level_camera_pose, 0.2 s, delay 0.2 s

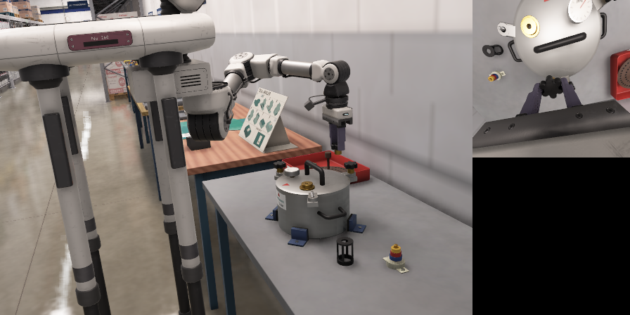R 281 394 1348, 0 100 0, -25 0 97, 39. Base. Camera 660, -3 29 96, 100 9 0
R570598587500600500475500597039 B500500500

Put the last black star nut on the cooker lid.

R555599568500600500425500567029
